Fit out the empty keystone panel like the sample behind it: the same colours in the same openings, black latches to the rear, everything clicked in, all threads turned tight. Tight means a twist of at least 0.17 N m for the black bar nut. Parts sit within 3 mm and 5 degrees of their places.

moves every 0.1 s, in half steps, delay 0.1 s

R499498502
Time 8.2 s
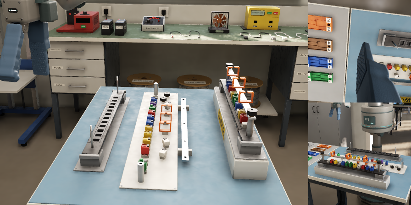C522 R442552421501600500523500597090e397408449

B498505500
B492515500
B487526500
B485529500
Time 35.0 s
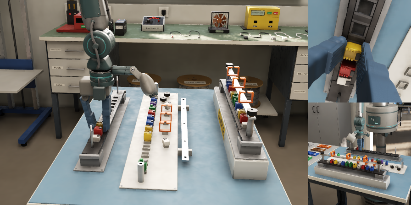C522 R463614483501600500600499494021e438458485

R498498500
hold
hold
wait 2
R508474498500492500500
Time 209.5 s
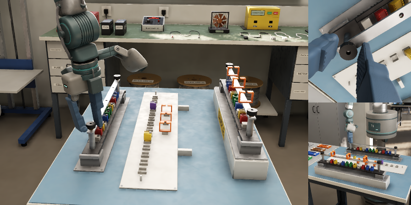C522 R461599461508599510553488584033e420448466

R483498508501380501500
R481498504501380502500
R481498499500380500500
R480498497500380500500
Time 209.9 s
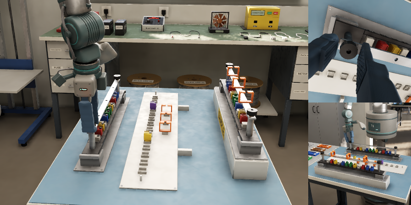C522 R458599461498599512478488597033e421449466

R483498493500382500500
R485498490500382500500
R487498487501382503500
R491498484499380501500
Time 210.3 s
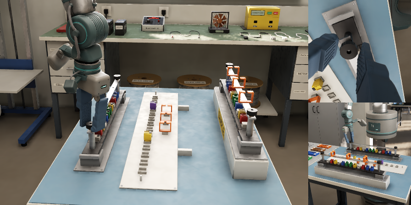C522 R455599459489599505407488534033e422450467

R495498484500380500500
R497496484500382500500
R503496484498382500500
R506498485498382500500
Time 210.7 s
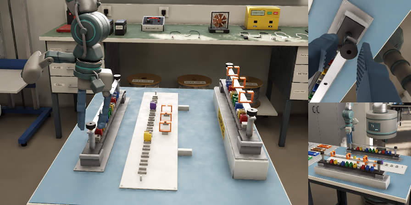C522 R455599455489599496409488459033e423449469

R509498488498384499500
R508498491498394499500
R509498494500412500500
R507500500500448500500
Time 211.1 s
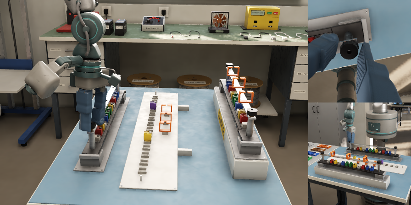C522 R457599453495599489464488407033e422449471

R504502505499480498483
R500502504
R497500503
hold
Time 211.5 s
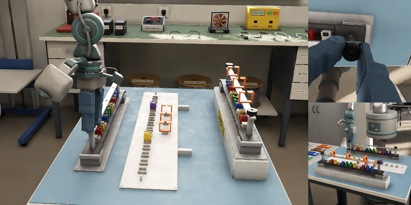C522 R458600454497599488473488405023e423449471

R496498501500506500500
R494498502500532500492
R491498504500566500500
R487498506500594500500
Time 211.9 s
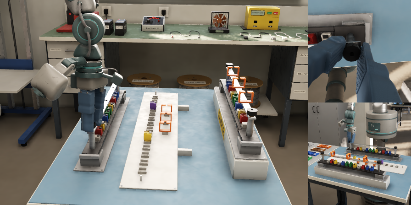C522 R458600454494599489451488414023e423449471

R487498509500610500500
R490498513500618500500
R491498513500620500500
R494498515500618500500
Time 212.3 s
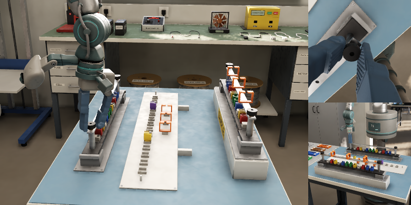C522 R456600456489599497403488480023e423450469

R498498516500618500500
R501498516500620500500
R503498516500620500500
R505498513500618500500
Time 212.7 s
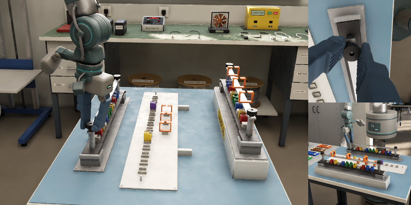C522 R457600459491599507423488563023e422451467

R508498512501618501500
R510498510500618500500
R512498507500618500500
R512498504500620498500
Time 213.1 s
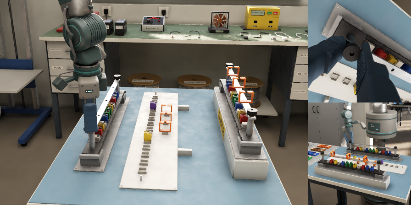C522 R459600460502599512511488599023e421450465

R512498501500620498500
R512498497500618500500
R509498495500616500500
R507498493499608499500
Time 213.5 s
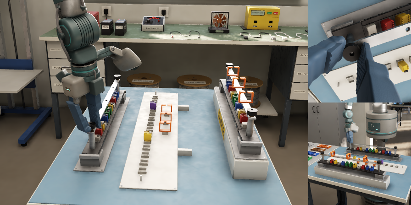C522 R461600459510599508576488563023e421448466

R505498494498596499500
R503498493498586499500
R500498494498578499500
R499498494498572498500
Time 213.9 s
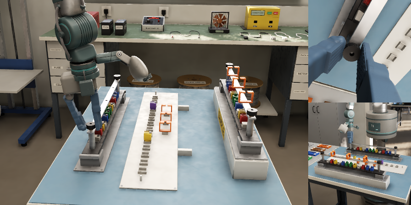C522 R462600457512599500599488503023e421448468

R498498494498568498500
R497498494500566498500
R496498493499566498500
R495498493497568499500
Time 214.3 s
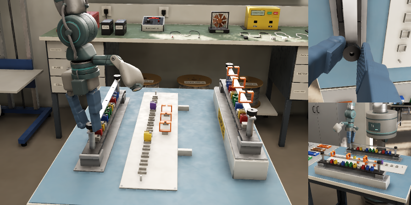C522 R462600456511599494588487455023e421448469

R494498494497570499500
R492498493499576498500
R491496494499572499500
R495496496498542499500
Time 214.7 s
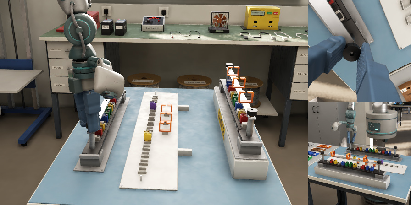C522 R461600455507599489553487416023e422448471

R496496498
hold
hold
R498496499500500500510
hold
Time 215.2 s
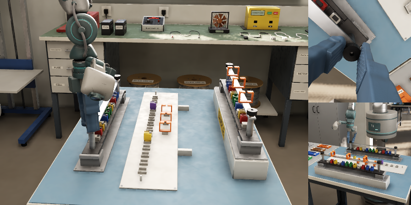C522 R461600455506599489548488413023e422448471

R498496499498500499500
hold
R502498501500490500500
R506494501500458500500
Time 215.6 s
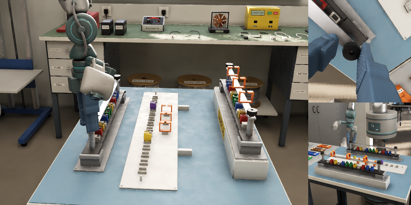C522 R461600454507599489548487413033e422448471

R508492502500432500500
R506494506500424500500
R505498510500426500500
R505498512500426500500
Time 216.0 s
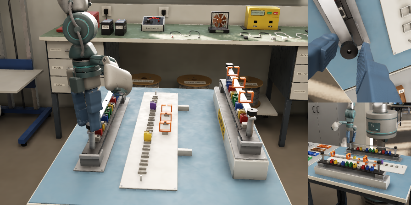C522 R463599455511599493586487450033e421447469

R502498513502426499500
R499498512502426499500
R499496511502426499500
R498496513500422500500
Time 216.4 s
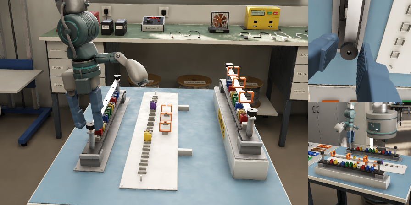C522 R463599457513599499599487495033e421447468

R497498514500416498500
R495498514502412498500
R490498514502400501500
R488498512500386500500
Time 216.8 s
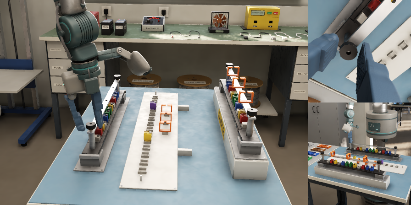C522 R463599460511599506583487554033e420448467

R483498510500380500500
R481496509503380500500
R481496504503380501500
R481498499500380500500
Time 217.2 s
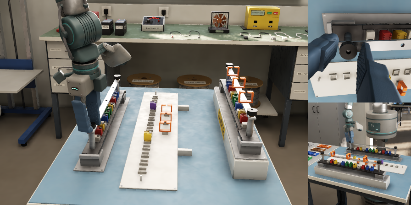C522 R460599462502599512511487599033e421449466

R480498495500380500500
R483498493500382500500
R487498490500382500500
R486498488499380502500
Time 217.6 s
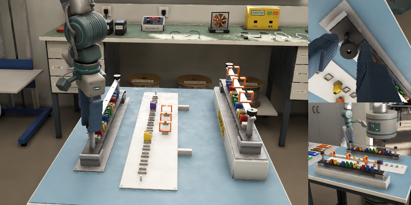C522 R456599460492599509431488571033e422450467

R491498484499380501500
R495498484498382501500
R499498484500382500500
R501498484500382500500
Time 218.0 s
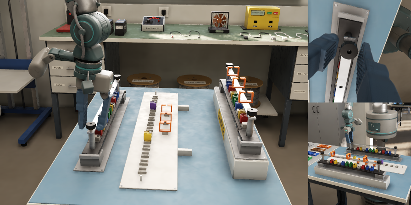C522 R455599457488599499401488491033e423450469

R506498485498382500500
R509496488498382499500
R510496492500394500500
R509498494500412500500
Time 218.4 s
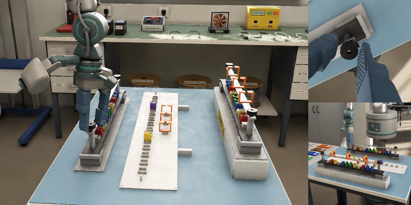C522 R457599454493599490444488418033e422449471

R506500498499448498500
R503504505499482498483
hold
hold
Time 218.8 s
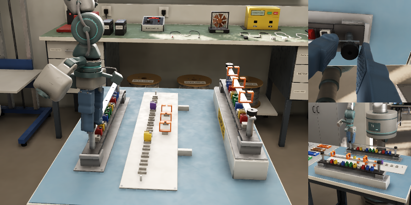C522 R458600454497599488473488405033e423449471

hold
hold
hold
R497496499500504500492
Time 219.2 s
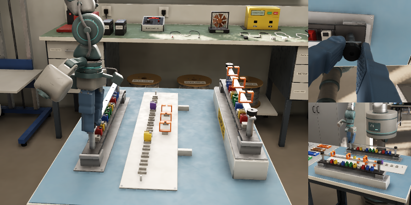C522 R458600454497599488472488405023e423449471

R494496502500530500500
R491496504500564500500
R487496506500594500500
R487496509500612500500
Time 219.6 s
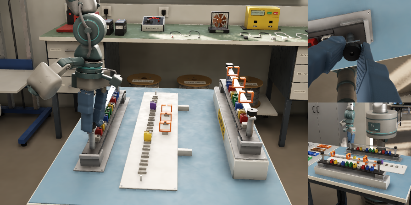C522 R457600455491599492428488432023e423450471

R490496513499618501500
R491496513499620502500
R494496515500620500500
R498496516500620500500
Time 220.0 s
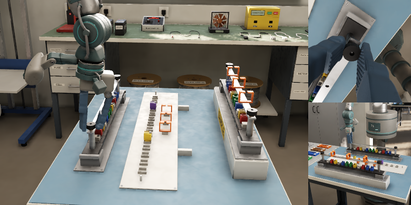C522 R456600457488599500401488502023e423451469

R501496516500620500500
R502496514500618500500
R505496513500618500500
R508496512500620500500
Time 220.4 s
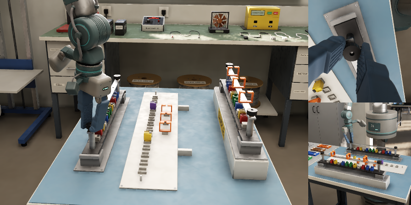C522 R457600460493599510438488578023e422450466

R510496510500620500500
R510496506500618500500
R512496504500618500500
R512496501500620500500
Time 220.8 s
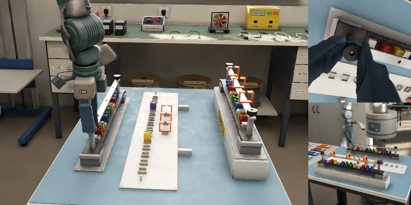C522 R460600460503599512521488597023e421449465

R510496497500620500500
R509496495500618500500
R506496495499608499500
R505496494498596499500
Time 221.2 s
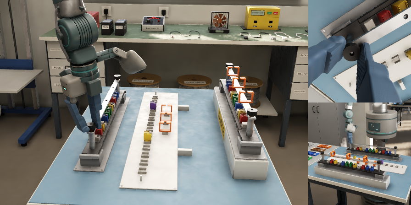C522 R462600459511599506587487547023e420448466

R503496495498586499500
R500496494498578499500
R499496494500572500500
R498496494500568500500
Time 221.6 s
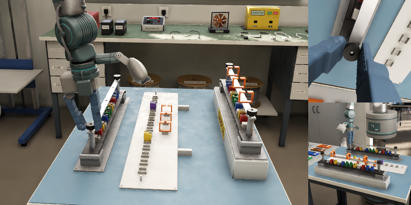C522 R462600457513599499599487490023e421448468

R497496494498568500500
R496496495498568499500
R495496493497568499500
R494496494499568498500
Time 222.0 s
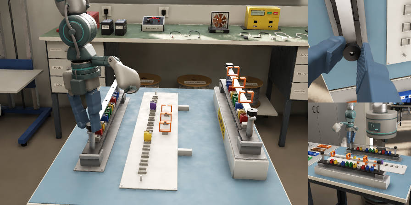C522 R462600455510599492578487438023e421448470

R492496493499574498500
R491496494499570499500
R495496496498544499500
hold
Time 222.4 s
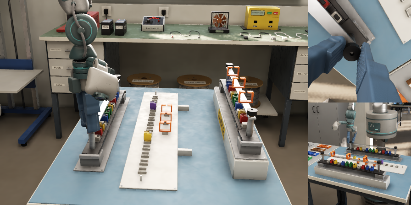C522 R461600455506599489548487413023e422448471

hold
R498496499500500500510
hold
hold
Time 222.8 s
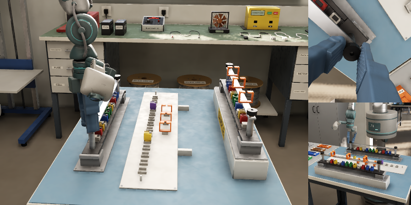C522 R461600454506599489547488413032e422448471

hold
R499498502498498499500
R502496501498476499500
R506492501500446500500
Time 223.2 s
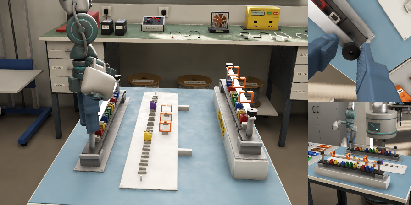C522 R461600454507599489553487416033e422448471

R507492504500428500500
R507496507500424500500
R504498510500426500500
R503498513502426499500
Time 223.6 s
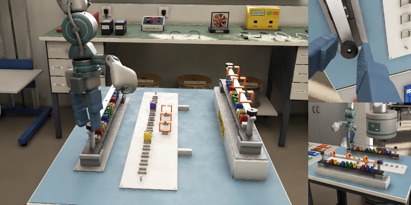C522 R463599456512599494591487461033e421447469

R501498513502426499500
R500498511502426499500
R499498513500424500500
R496496513500420500500
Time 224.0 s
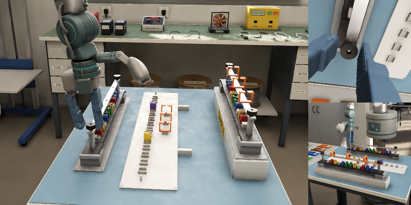C522 R463599458513599500599487508033e421447468

R496496514502416500500
R494496513502406500500
R489498513501396498500
R486498513501390498500
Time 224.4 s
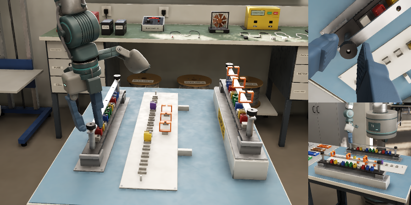C522 R462599460510599508572487569033e420448467

R484498510502388501500
R482498506501388502500
R481498503500388500500
R481498499500388500500
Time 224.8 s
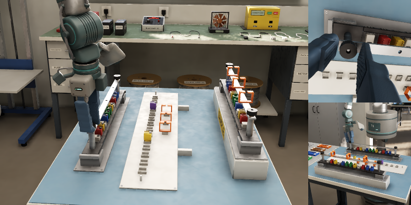C522 R459599461501599512498488599033e421449466

R482498497500388500500
R485498493500388500500
R486496492499390502500
R488496490499390502500
